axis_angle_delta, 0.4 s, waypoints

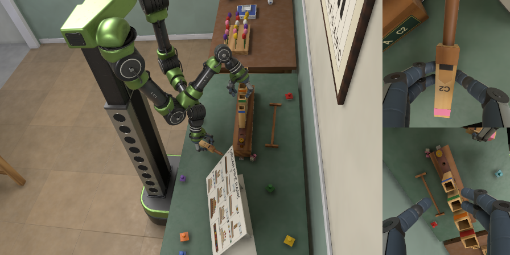R 480 5 376, 2 0 -100, -95 31 -2, 46, tips 0 -32 145, 12 31 147, -12 31 147. L 300 -97 79, 33 8 -94, -53 -81 -25, 21, tips 0 19 144, 12 -20 146, -12 -20 146. Base. Camera 583 -1117 1481, -21 62 -76, 98 16 -14

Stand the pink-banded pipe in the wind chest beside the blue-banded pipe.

right position: -0.5 -11.9 -0.9; rotation: -0.06 -0.23 -0.97 8.1; gripper: 4.6; thumb: 0.0 0.0 0.0; index: 0.0 0.0 0.0; middle: 0.0 0.0 0.0
left position: 3.3 0.0 2.9; rotation: 0.36 -0.45 -0.81 30.6; gripper: 0.7; thumb: 0.0 -2.8 -1.4; index: 0.0 2.4 -1.0; middle: 0.0 2.4 -1.0
base: 0.0 0.0 0.0
